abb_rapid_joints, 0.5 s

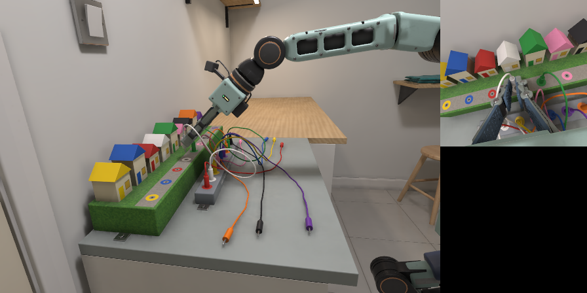R joints -11 28 -9 68 -1 39 5, 777 48 121, 71 -2 -70, 0 -100 2, 10. Torso joints 44. Base. Camera 559 659 303, 21 -93 -31, -98 -21 -5
MoveAbsJ [-10.9,28.0,-8.7,68.4,-0.5,38.5,5.0], vmax, fine, tool0;
g_MoveTo 10.5;
Set_torso [43.6];
Set_base [0.0,0.0,0.0];

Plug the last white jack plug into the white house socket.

MoveAbsJ [-10.1,28.3,-8.0,69.4,0.6,37.6,4.6], vmax, fine, tool0;
g_MoveTo 0.0;
Set_base [0.0,-0.1,0.0];
